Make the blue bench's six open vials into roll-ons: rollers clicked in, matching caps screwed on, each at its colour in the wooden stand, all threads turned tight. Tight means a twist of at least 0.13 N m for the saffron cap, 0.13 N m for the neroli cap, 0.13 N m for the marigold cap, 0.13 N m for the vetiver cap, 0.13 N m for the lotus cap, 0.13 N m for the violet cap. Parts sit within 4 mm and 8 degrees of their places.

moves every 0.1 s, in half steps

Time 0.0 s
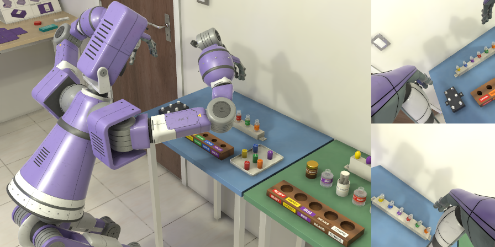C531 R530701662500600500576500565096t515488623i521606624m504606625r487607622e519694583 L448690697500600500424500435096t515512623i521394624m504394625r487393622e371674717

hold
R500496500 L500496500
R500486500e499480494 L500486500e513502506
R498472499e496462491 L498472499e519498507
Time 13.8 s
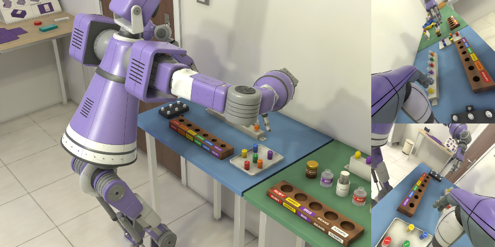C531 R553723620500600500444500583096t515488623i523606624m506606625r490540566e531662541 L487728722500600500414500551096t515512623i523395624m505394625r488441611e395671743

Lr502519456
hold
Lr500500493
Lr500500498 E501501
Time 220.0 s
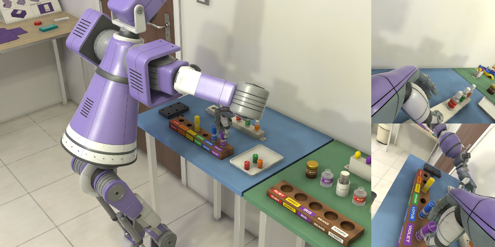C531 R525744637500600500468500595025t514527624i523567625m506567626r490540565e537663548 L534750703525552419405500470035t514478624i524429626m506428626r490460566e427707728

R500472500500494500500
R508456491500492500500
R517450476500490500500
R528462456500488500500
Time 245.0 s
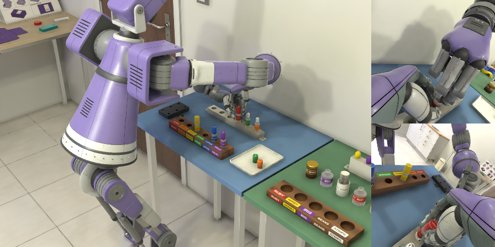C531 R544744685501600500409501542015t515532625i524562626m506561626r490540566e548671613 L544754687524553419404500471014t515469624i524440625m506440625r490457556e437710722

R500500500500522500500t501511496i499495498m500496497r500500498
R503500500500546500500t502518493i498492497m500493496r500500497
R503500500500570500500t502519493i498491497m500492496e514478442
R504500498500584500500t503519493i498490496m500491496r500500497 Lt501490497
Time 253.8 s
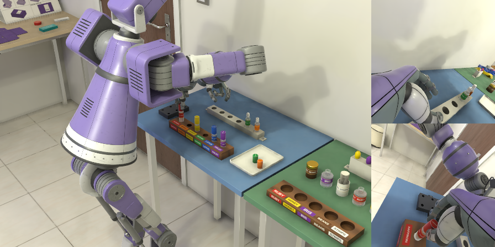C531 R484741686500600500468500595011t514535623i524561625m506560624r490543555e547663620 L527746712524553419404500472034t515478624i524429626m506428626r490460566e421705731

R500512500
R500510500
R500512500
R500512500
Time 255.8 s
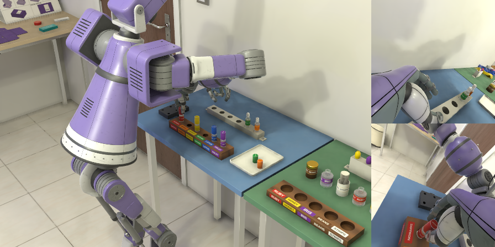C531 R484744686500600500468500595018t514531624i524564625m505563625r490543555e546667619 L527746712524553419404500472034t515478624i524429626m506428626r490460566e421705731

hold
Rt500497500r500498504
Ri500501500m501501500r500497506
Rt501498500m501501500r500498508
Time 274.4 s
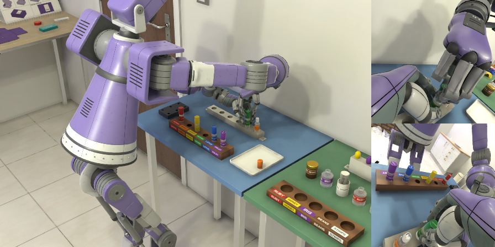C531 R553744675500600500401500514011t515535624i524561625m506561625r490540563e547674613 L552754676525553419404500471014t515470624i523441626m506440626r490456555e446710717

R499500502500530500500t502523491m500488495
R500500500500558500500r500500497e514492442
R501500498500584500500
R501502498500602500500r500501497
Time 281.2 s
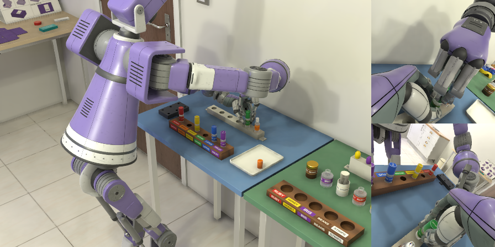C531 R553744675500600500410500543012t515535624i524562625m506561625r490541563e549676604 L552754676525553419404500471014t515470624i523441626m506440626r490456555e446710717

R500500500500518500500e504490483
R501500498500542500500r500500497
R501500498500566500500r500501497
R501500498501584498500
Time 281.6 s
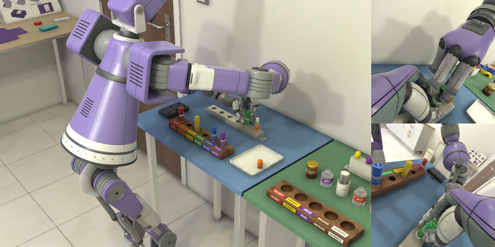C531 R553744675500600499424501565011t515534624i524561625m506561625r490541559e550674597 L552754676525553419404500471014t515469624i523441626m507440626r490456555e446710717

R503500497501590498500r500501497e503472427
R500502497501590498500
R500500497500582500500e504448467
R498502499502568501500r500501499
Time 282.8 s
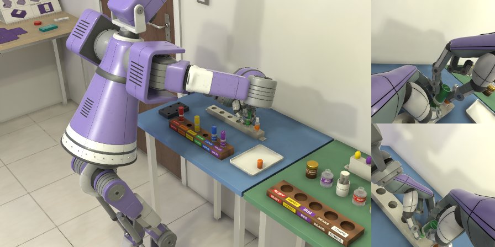C531 R552744674500600500562500578011t514534624i524561625m506561625r490543556e549674583 L552754676524553419404500471015t515470624i524440626m506440626r490456555e446710717

hold
hold
Rt504523491i497487495 Lt501491497i499506498
Rt505529487i497484493m500485493 Lt501484495i498510497m499509497r500501501
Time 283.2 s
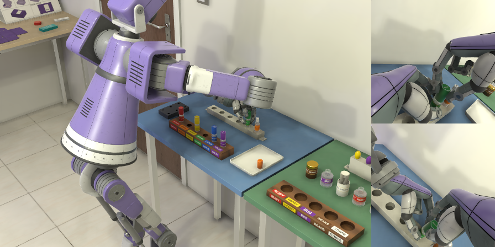C531 R553744674501600500564499577011t514534624i524561625m506561625r490543556e549674584 L552754676525553419404500471014t516469624i524440626m506440626r490456555e446710717

Rt505530486 Lt502476491i497514495m499513494
Rt505531486i497482493m500484493 Li497513495
Lt502477492m500512495
Li498513495
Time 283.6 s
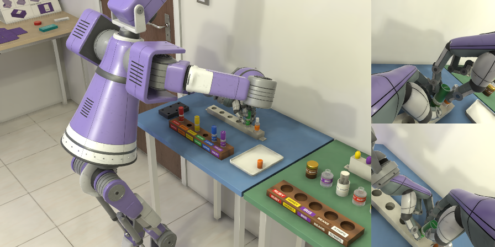C531 R553744674501600500564499577011t515534624i523561625m507560625r490543556e549674584 L552754676525553419404500471013t515469624i524441625m506441625r490457556e446710717

hold
hold
R500500500500524500500
R500500500500546500500
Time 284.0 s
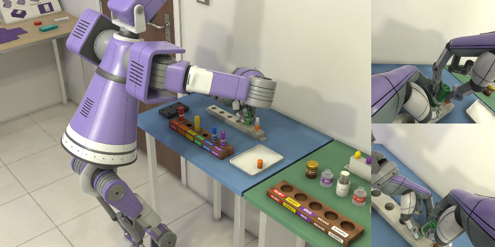C531 R553744674501600500568500573011t516534624i523560625m507560625r490543556e549675584 L552754676525553419404500471013t515469624i525441625m506441626r490457556e446710717

R500500500500554500500 Lt502476491m499513494r500499499
R500500500500550500500 Lt502477492m499512494
R500500500500546500500
R500500500500542500500e498508537 Lt503475490i497514494m499514493
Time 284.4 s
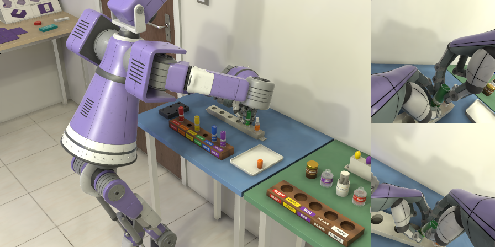C531 R553744674500600500590500544011t514534624i523560625m508561626r490543556e549679591 L552754676524553419404500471013t515468624i525441626m506440626r490456555e446710717

R500500500498538499500 Lt504471488i496516493m500516492
R500500500498536499500 Lt504469487i496517493m500517492
R498500499500528500500t508531486i498484494m498483491
R501500498500518500500 Lm497518491
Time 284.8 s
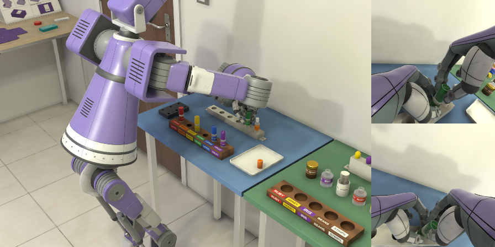C531 R552744675500600500598499521011t512534624i524559625m508561626r490543556e548681598 L552754676524553419404500471012t515468624i525441626m508440626r490456555e446710717

R501500498500514500500t509530487i497486494m497484491
R500500500500514500500t509529488m497484492
R500500500500514500500t509527489i496488495
R500500500500512500500t509528488i497486494m499485493
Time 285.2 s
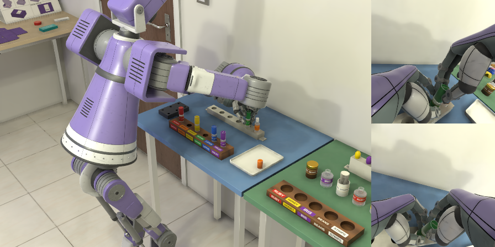C531 R552744675500600500599499511011t513534624i524559625m507561625r490543556e547682600 L552754676524553419404500471012t514468624i525442625m502440626r490456555e446710717

R500500500500512500500t510530487i497485494m498484492
R501500498498514499500
R501500498498514499500t510531486
R500500500500500500500t510530486i496484493m501486493 L500500500500500500500
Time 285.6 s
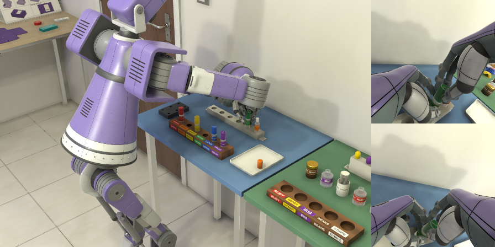C531 R552744675501600500600499502009t513535624i525559625m504559625r490543556e547683602 L552754676524553419404500471012t514468624i525442625m502440626r490456555e446710717

Lt506470487i496518492
hold
hold
hold
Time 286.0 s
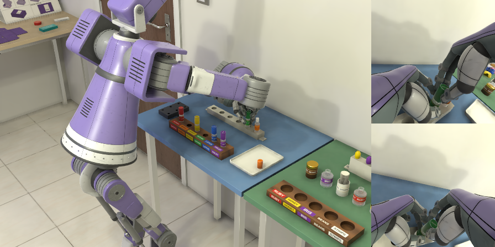C531 R552744675500600500600500505010t514535624i525560625m506559625r490543556e547683601 L552754676524554419404500472011t514468624i526442625m502440626r490456555e446710717

R500500500500490500500 Lt505472489i495515493
R500500500500480500500t509527489i496484494m499488494 Lt502487496i497507497m502508497
R500498500500466500500t508525490i496485494m500489495 Lt500501500i500499500m500499500
R500494500500456500500t507523491m500490495 L499498502
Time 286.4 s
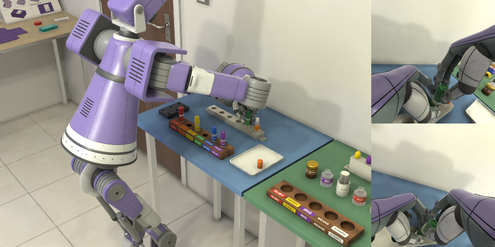C531 R552744675500600500598500519010t517535624i525561626m505558625r490543556e548682598 L552754676524553419404500472013t514469624i526441625m503440626r490456555e446710717

R500478500500460500500t506522492m500491496 L495492512t500501500i501499500m499499500
R498460499502468501500t503521492m500493497e508466468 L493484525t500502500i500498500m499498500
R491444492502464501500t500521492e509458461 L489482532t500503500i500497500m499497500
R477440481500456500500m500496498e506458445 L490482528t501509500i499489499m501491499r500502504
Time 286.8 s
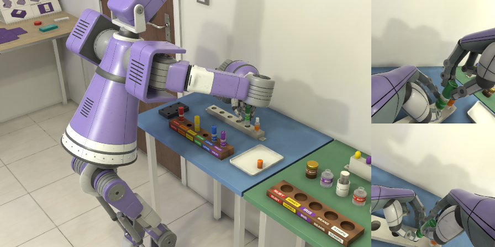C531 R552737674500600500589499545010t521535624i525562626m506556624r490543556e549676590 L551751680524553419404500471019t514471624i526439626m502437626r490456555e444708719

R457462467500444500500t499520492e499472432 L496490515t501507500i498489500m503492499r500501505
R438482459500432500500t498520493e492478421 L501492506i498492500m504494499r500501505
R425502462499426502500e490484430 Li498498500r500501506
R419500470499422502500 Lm502499500
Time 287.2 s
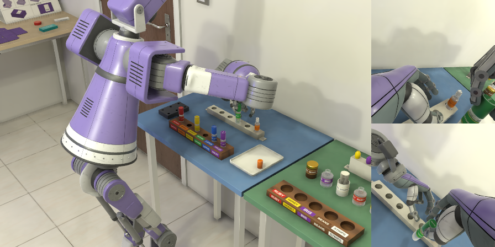C531 R540732667501600500561499580010t519534624i524562626m505557624r490543556e548671576 L551750682524553419404500471034t514478624i524428625m505429625r490458561e444708721

R416502480499420502500 Lr500501504
R415500484500418503500
R417500484500424503500 Lr500501502
R417502481500430500500
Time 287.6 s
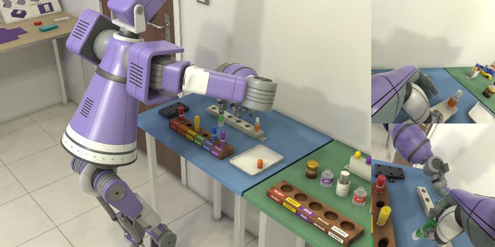C531 R523732663500600500509500600010t518534624i524562626m505557624r490543556e547668570 L550750682524553419404500471035t514478624i524429625m506429625r490459565e443708721

R423506474500442500500e500488497
R436508468499452502500t499520492i497485494
R458516473499464502500
R477522484499476502500
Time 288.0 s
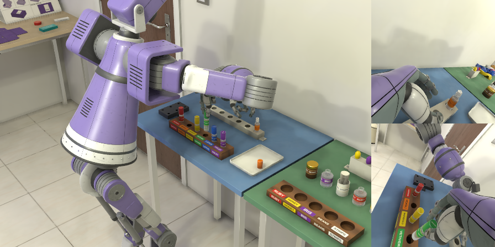C531 R510734657501600500473500596010t516534624i525561625m505558625r490543556e547667568 L550750682524553419404500471035t514478624i524429625m506429625r490460566e443708721

R491518492499488502500
hold
hold
hold
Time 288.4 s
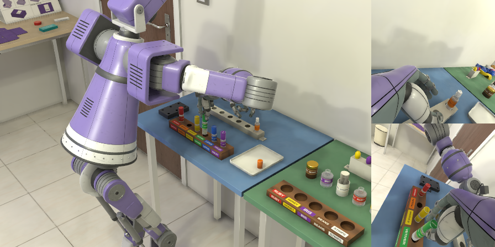C531 R508736656500600500468500595010t514535624i525561625m505559625r490543556e547668568 L550750682524553419404500471035t514478624i524429625m506429625r490460566e444708721

R502502501
R505504504
R505508504
R503510503t504520493
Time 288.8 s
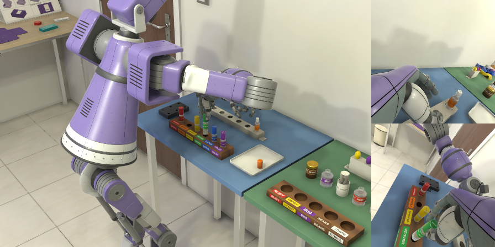C531 R509737657500600500468500595010t514535624i525561625m505559625r490543556e547668569 L550750682524553419404500471035t514478624i524429625m506429625r490460566e444708721

R502512501
R501512498
R500512497
R500512500
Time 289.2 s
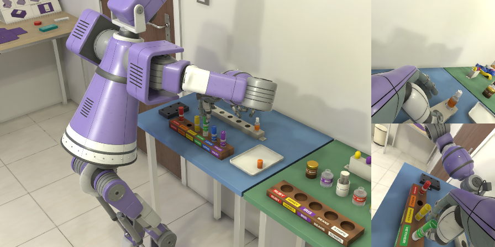C531 R509739657500600500468500595010t515534624i525561625m505559625r490543556e547669569 L550750682524553419404500471035t514478624i524429625m506429625r490460566e444708721

R500512500
R500512500
R500512500
R499512502
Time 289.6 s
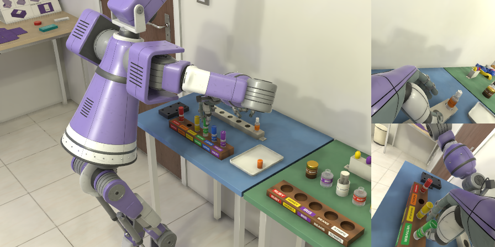C531 R509742657500600500468500595010t515534624i525561625m505559625r490543556e547670570 L550750682524553419404500471035t514478624i524429625m506429625r490460566e443708721

R500512500
R500512500
R500512500
hold
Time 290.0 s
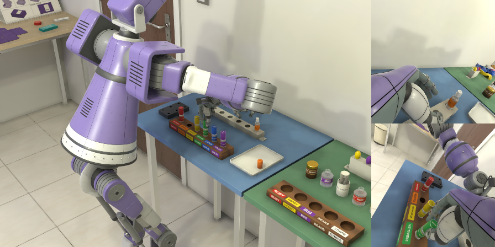C531 R509744657500600500468500595010t515534624i525561625m505559625r490543556e547672570 L550750682524553419404500471035t514478624i524429625m506429625r490460566e444708721

R500500500
hold
hold
hold
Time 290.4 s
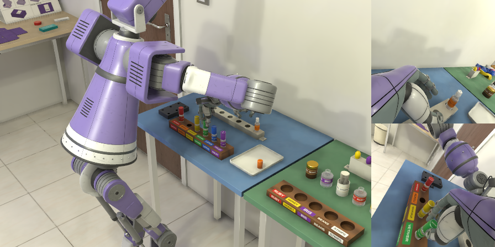C531 R509744657500600500468500595010t515534624i525561625m505559625r490543556e547672570 L550750682524553419404500471035t514478624i524429625m506429625r490460566e443708721

hold
hold
Rt502514495i497490496m500496498
R501500498t501504499i499497499m500499499
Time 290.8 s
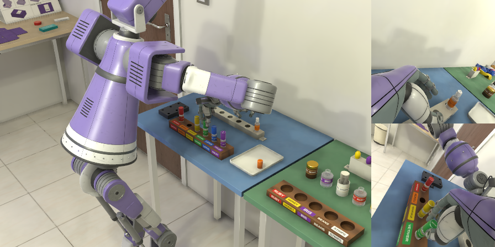C531 R509744657500600500468500595011t515534624i525561625m505559625r490543556e547672570 L550750682524553419404500471035t514478624i524429625m506429625r490460566e444708721

Rt500499500i500501500m500501500
Rt500499500i500501500m500501500
Rt500498500i500502500m500502500
Rt500498500i500502500m500503500
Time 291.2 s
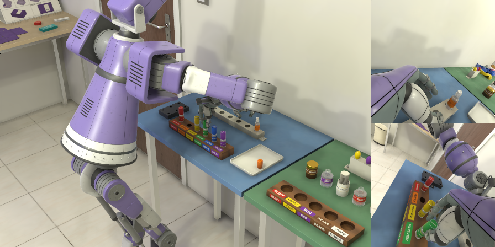C531 R509744657500600500468500595015t515532624i525563625m505560625r490543556e547672570 L550750682524553419404500471035t514478624i524429625m506429625r490460566e444708721

Rt500494500i500505500m500507500r500499502
Ri499505500r500499505
Ri499502500m501504501r500497506
Rr500498506
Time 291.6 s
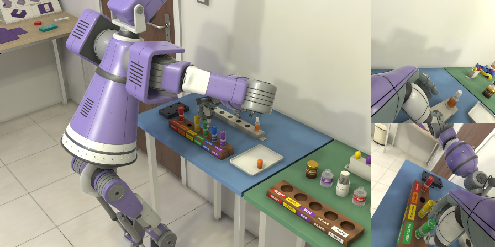C531 R509744657500600500468500595026t515527624i524568625m505567625r490541560e547672570 L550750682524553419404500471035t514478624i524429625m506429625r490460566e443708721

Rr500499505
Rr500500504
R500498500
hold
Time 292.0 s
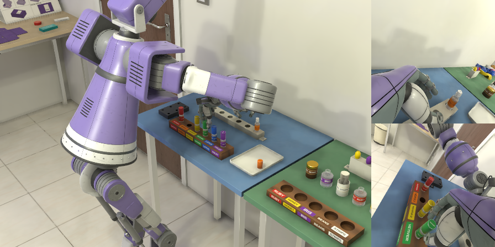C531 R509744657500600500468500595026t515526624i524567625m506567626r490540566e547672570 L550750682524553419404500471035t514478624i524429625m506429625r490460566e443708721

R502494501
R500480500500496500500
R503464497500494500500
R514452486500492500500
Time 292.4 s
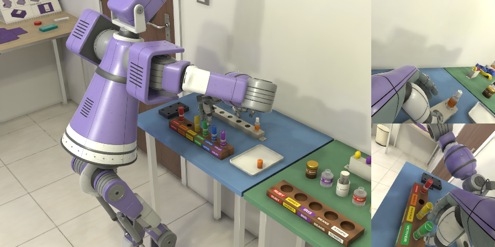C531 R510740657500600500466500594026t515526624i524567625m506567626r490540566e547669569 L550750682524553419404500471035t514478624i524429625m506429625r490460566e444708721

R530450470500492500500
R552470447500492500500
R571496429500492500500
R580510421499490502500
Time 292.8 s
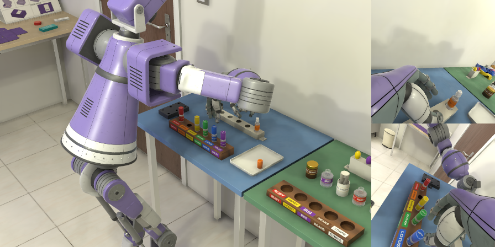C531 R519734647500600500461500592026t515526624i524567625m506567626r490540566e541664556 L550750682524553419404500471035t514478624i524429625m506429625r490460566e443708721

R580510421499490502500
R580510418500490500500
R579510420500490500500
R580510418500490500500
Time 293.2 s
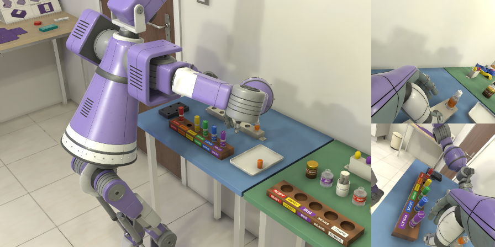C531 R536736630500600500455499589026t515526624i524567625m506567626r490540566e533663543 L550750682524553419404500471035t514478624i524429625m506429625r490460566e443708721

R580510421498490499500 L503500497
R579514422498490499500 L512496489
R574524426498490499500 L523492478
R557542443500492500500 L533492465
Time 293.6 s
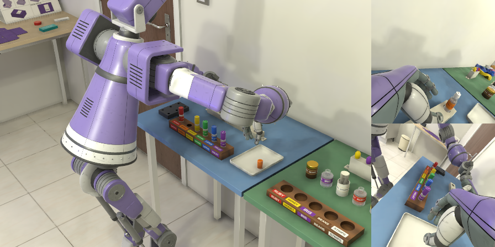C531 R552739614500600500449500586026t515526624i524567625m506567626r490540566e529663539 L553749680524553419404500471035t514478624i524429625m506429625r490460566e446707720

R535554467500492500500 L534498461
R517550483498492499500 L526506462
R505536494498494499500 L514510473
R500520500 L505508484
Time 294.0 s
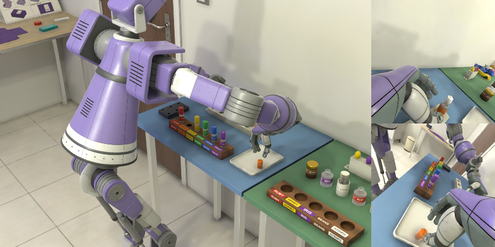C531 R557748609499600500445500583026t515526624i524567625m506567626r490540566e532665542 L558750673524553419404500472035t514478624i524429625m506429625r490460566e452708715

hold
hold
R500502500
R501514498 L502504494
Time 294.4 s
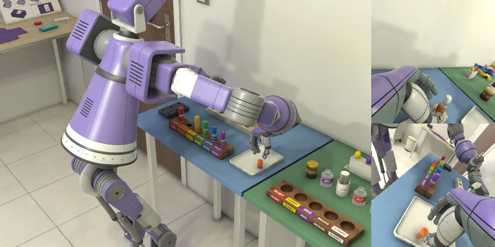C531 R557749609500600500444500583026t515526624i524567625m506567626r490540566e533665543 L558750672524553419404500471035t514478624i524429625m506429625r490460566e452708715

R501530498 L506508487
R501538498 L508514478
R501536498 L509516476
R500530500 L508516478
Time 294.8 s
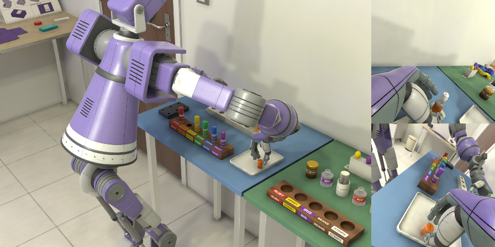C531 R557756609499600500444500583026t515526624i524567625m506567626r490540566e534667545 L560752668524553419404500471035t514478624i524429625m506429625r490460566e454709711

R500522500 L507510482
R500512500 L502506491
hold
R500500500
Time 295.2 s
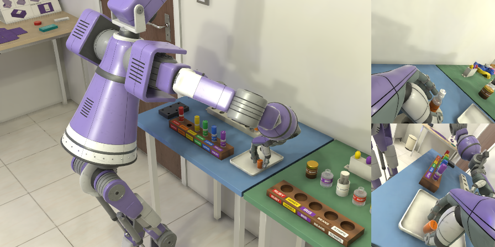C531 R557759609500600500444500583026t515526624i524567625m506567626r490540566e535668546 L560754666524553419404500471035t514478624i524429625m506429625r490460566e455710710

hold
Rt500503500i500497500m500496500
Rt500505500i500495500m500494500
Rt500505500
Rt500505500i500495500m500495500
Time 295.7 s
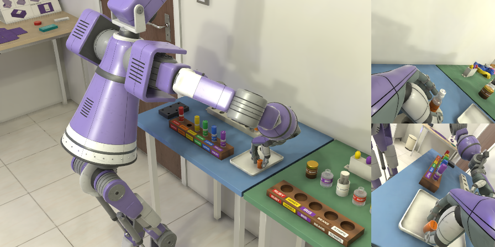C531 R557759609500600500444500583017t515530624i524563625m506562626r490540566e535668546 L560754666524553419404500471035t514478624i524429625m506429625r490460566e455710710

Rt500504500i500496500
Rt500507498i499497499m500496498r500500499
Rt501515495i499494498m500493496r500500497
Rt502520492i498492497m500490495
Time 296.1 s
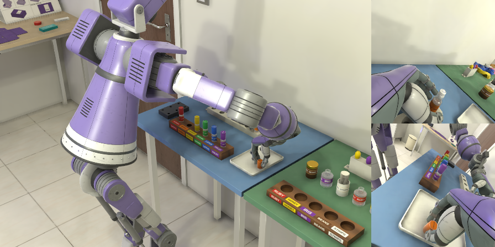C531 R557759609500600500444500583013t515532624i524561625m506560625r490540565e535668546 L560754666524553419404500471035t514478624i524429625m506429625r490460566e455710710

R500498500500498500500i498491497r500500497
R500486500500494500500t502520493i498489496m499489495r500500497
R500472500501488498500
R500450500500480500500r500500497
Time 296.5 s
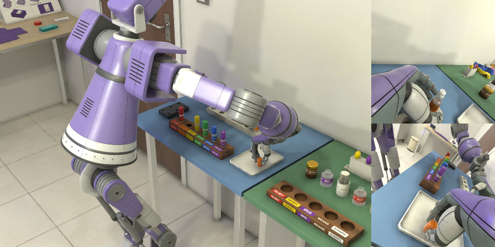C531 R557756609500600500441500581012t515533624i524561625m506560625r490540561e535667546 L560754666524553419404500471035t514478624i524429625m506429625r490460566e455710710

R500430503500474500500r500501497
R501414511500470500500
R501410524500470500500
R503428554497470500500i498490497r500501498
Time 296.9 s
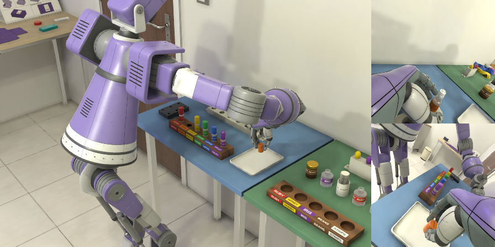C531 R557740611500600501426500567012t515533624i524561625m506560625r490541558e535664545 L560754666524553419404500471035t514478624i524429625m506429625r490460566e455710710

R505452582497470500500e547496569
R507478602500470500500e555500591
R509494606500470500500r500501499e550504600
R508502607500470500500e545510612
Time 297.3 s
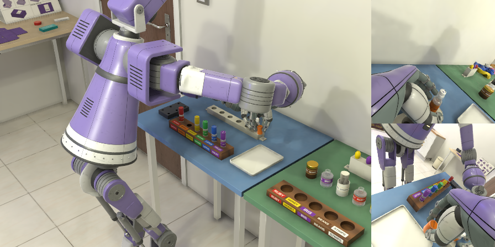C531 R558734630500600500413500550012t515533624i524561625m506560625r490542556e545665562 L560754666524553419404500471035t514478624i524429625m506429625r490460566e455710710

R506500606500470500500e536510614
R506500606500472500500e526510620
R505500605500472500500e518510623
R505502595501472498500e507510617
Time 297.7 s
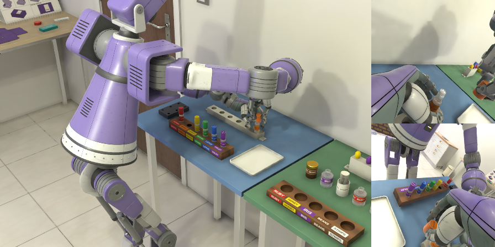C531 R560734652500600500405500531012t515533624i524561625m506560625r490543556e551667587 L561754666524553419404500471035t514478624i524429625m506429625r490460566e455710710

R505508579501472498500e498512607
R504514552501480498500
R502520530500486500500
R501514511500492500500
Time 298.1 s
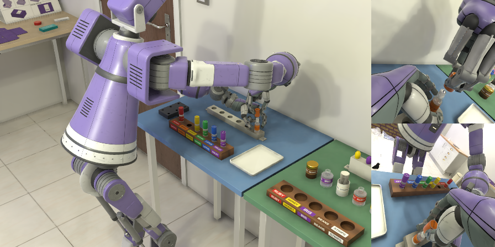C531 R560736664500600500401500515012t515533624i524561625m506560625r490543556e550669605 L560754666524553419404500471035t514478624i524429625m506429625r490460566e455710709

hold
hold
hold
R501504498 Lt501496500i500504500m500505500
R503508500
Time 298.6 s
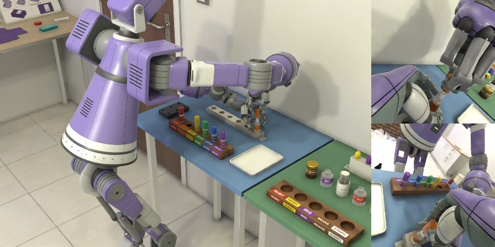C531 R561737665500600500401500514012t515533624i524561625m506560625r490543556e549670606 L560754666524553419404500471033t515478624i524429625m506429625r490460566e455710709

R503512500 Li500504500m500505500
R502512501t501519493i498489496m500490496 Lt500497500i500505500m500505500
R500512500 Lt500497500m500505500
R500512500 Li500505500m500505500
